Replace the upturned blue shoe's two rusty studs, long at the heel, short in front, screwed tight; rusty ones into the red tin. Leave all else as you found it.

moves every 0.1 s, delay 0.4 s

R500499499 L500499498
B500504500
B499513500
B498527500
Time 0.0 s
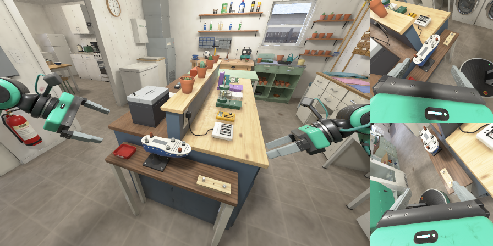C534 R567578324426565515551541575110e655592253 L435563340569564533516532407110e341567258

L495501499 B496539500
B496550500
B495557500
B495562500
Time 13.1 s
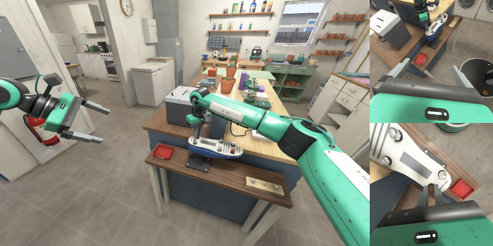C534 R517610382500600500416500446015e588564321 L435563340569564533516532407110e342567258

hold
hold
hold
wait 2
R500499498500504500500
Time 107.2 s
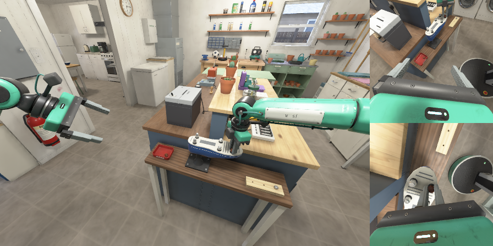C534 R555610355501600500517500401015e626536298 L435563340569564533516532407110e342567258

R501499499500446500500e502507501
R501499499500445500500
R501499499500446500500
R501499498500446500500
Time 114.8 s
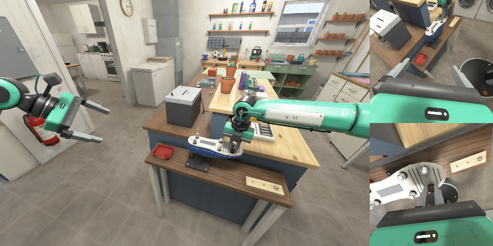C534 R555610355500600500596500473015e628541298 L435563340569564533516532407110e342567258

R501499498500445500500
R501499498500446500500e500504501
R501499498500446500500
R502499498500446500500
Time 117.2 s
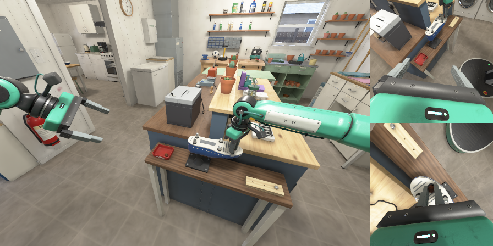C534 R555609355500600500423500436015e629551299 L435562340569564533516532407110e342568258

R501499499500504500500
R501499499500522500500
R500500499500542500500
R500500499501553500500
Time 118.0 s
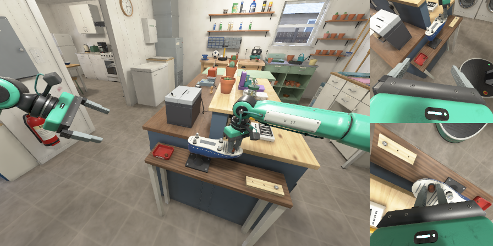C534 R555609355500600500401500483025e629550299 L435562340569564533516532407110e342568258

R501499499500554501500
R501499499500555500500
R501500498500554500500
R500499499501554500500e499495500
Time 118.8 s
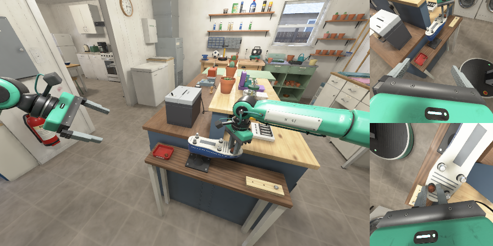C534 R555609355500600499477501597025e629547299 L435562340569564533516532407110e342567258

R500499499500554500500e498493500
R501499499501554500500
R501499499501554500500
R501500498500554500500
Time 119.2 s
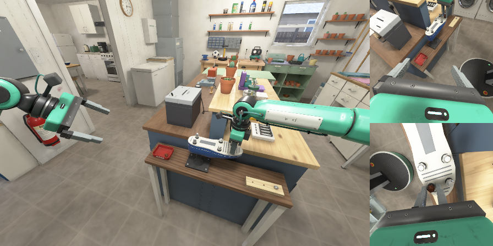C534 R555610355500600500563500578025e628545298 L435563340569564533516532407110e342567258

R501500499500554500500e497494501
R501499500500554500500
R500498499500554500500
R501499498500554500500e497492500
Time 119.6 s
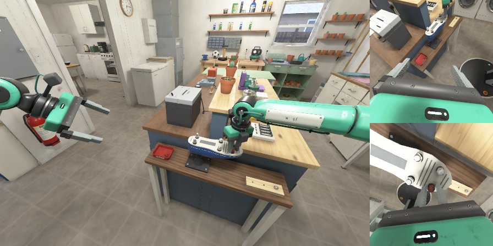C534 R555610355500600500600500509025e628542298 L435563340569564533516532407110e342567258

R501499499501555500500
R501499499501555500500
R501499499500550500500
R501499499500531500500
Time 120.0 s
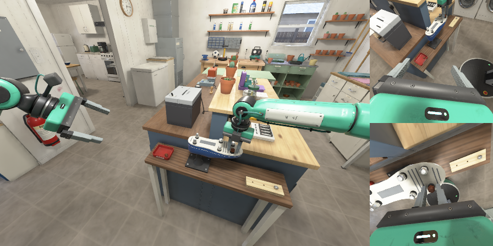C534 R555610355500600500576500435025e627539298 L435563340569564533516532407110e342567258

R501499499500512500500
hold
R501499499500500501475
hold
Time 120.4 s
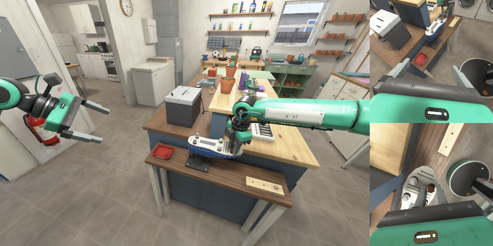C534 R555610355501600500519500402025e626537298 L435563340569564533516532407110e342567258

hold
hold
R501500499500496500500
R501500499500477500500e498501502
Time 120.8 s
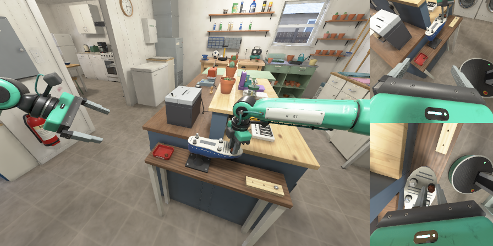C534 R555610355500600500516500401015e627537297 L435563340569564533516532407110e342567258

R501499499500456500500
R501499499501446500500
R501499499501445500500
R501499499500445500500
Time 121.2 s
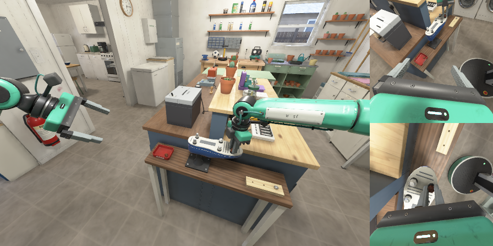C534 R555610355500600500523500403015e627537298 L435563340569564533516532407110e342567258

R501499499500445500500e499504502
R501499498500445500500
R501499498500444500500
R501499498500444500500
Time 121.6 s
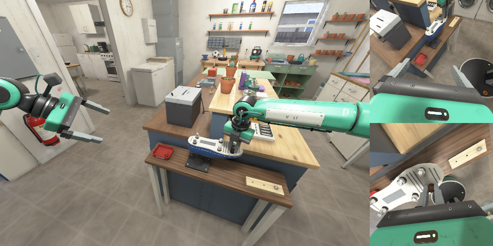C534 R555610355500600500590500456015e628541298 L435563340569564533516532406110e342567258

R501499498500445500500
R501499498500445500500e500504501
R501499498500445500500
R501498498500445500500
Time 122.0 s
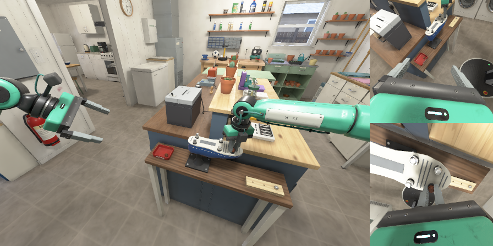C534 R555609355500600500593500536015e628543298 L435563340569564533516532406110e342567258

R502498498500445500500
R502498498500445500500e500504501
R502498499500444500500
R502498499500444500500
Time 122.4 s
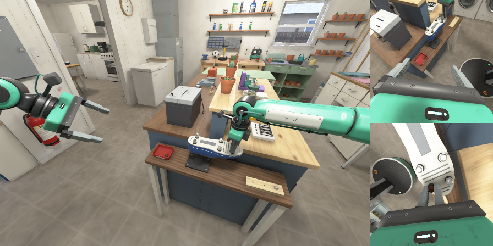C534 R555609355500600500547500588015e628544298 L435563340569564533516532407110e342567258

R502498499500445500500
R502498499500445500500e498502502
R502498499500445500500
R502498499500445500500
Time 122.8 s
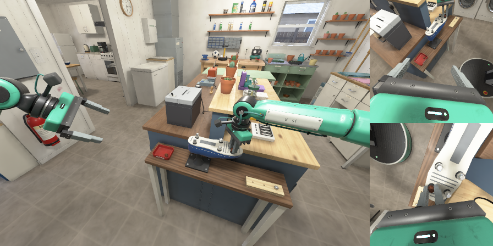C534 R555609355500600500457500590015e629548298 L435563340569564533516532407110e342567258

R502498499500448500500
R501498499500467500500
R501499499
hold
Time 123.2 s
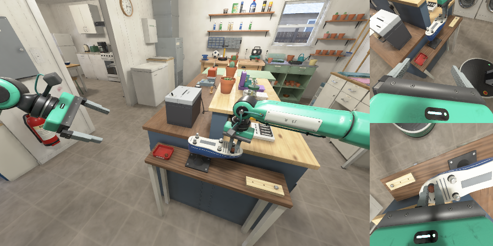C534 R555609355500600500405500531015e629549298 L435563340569564533516532407110e342567258

hold
R499489499
R494479499502502500500
R478474498507509501500e492485504
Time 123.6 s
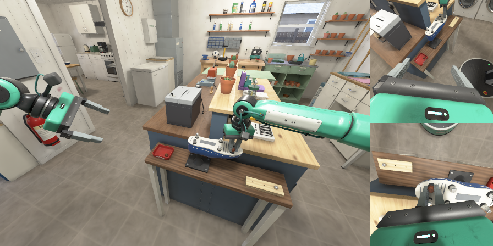C534 R555609355500600499400500502015e629550299 L435563340569564533516532407110e342567258

R462476497512516503500e487482507
R454483498519521507500
R452491501524524512500
R453498503524524517500
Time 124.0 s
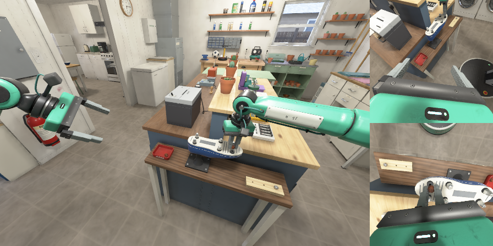C534 R551602355499600504400499508015e627547299 L435563340569564533516532406110e341567258

R456504504522524520500
R456508505518524523500
R456512507513524526500
R455515509505526527500
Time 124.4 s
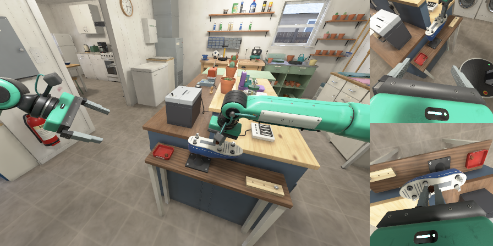C534 R531598356491593535410477537015e623543303 L435563340569564533516532407110e342567258

R455518512498527527500
R456520515494527527500
R458522516492527526500
R459524519491527526500
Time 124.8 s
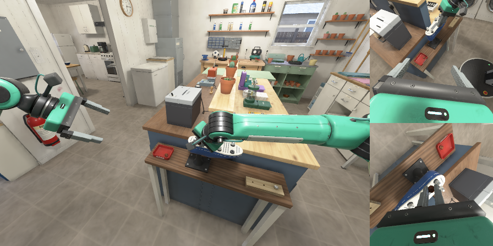C534 R511602359478579557443442558015e615554310 L435563340569564533516532407110e342567258

R460525522490527525500
R461527526488527524500
R461528529487528523500
R462529534486528520500
